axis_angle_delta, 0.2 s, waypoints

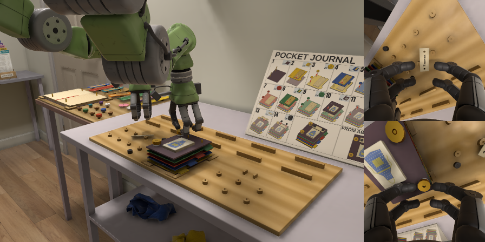R 478 48 867, 7 -4 -100, 40 92 0, 28, tips 19 -22 130, 18 22 131, -18 18 129, -18 -17 129. L 456 225 866, -12 -17 -98, 66 72 -20, 33, tips 19 25 131, 18 -25 131, -18 -24 131, -18 24 130. Base. Camera -100 -529 1183, 66 68 -33, 71 -70 -2

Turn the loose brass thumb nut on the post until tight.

right position: 0.3 0.9 0.0; rotation: 0.00 -0.01 1.00 29.0; gripper: 2.7; thumb: 0.0 0.0 0.0; index: 0.0 0.0 0.0; middle: 0.0 0.2 0.1; ring: 0.0 -0.4 0.1
left position: 0.0 0.0 0.0; thumb: 0.0 0.0 0.0; index: 0.0 0.0 0.0; middle: 0.0 0.0 -0.1; ring: 0.0 0.0 0.0
base: 0.0 0.0 0.0
